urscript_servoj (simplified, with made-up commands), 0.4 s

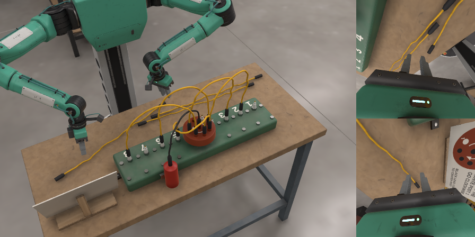R joints 101 56 -120 107 74 -67 -30, 592 -356 117, 21 -14 -97, 97 -6 22, 25. L joints 97 24 -112 115 87 -83 29, 465 90 130, 1 22 -98, -88 -46 -11, 25. Torso joints 725. Base. Camera 1676 -382 1320, -63 27 -72, 44 89 -5
right: servoj([1.7573, 0.9801, -2.0950, 1.8677, 1.2831, -1.1715, -0.5210])
right: rq_move(197)
left: servoj([1.6857, 0.4150, -1.9478, 2.0095, 1.5119, -1.4439, 0.5047])
left: rq_move(197)
set_torso([0.725])
set_base([0.000, 0.000, 0.0000])

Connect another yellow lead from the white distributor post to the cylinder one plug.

right: servoj([1.7295, 0.9935, -2.1574, 1.8097, 1.1334, -1.3480, -0.7933])
left: servoj([1.6133, 0.1740, -1.9956, 1.8757, 1.6646, -1.5877, 0.4730])
set_torso([0.730])
set_base([0.000, 0.000, -0.0005])
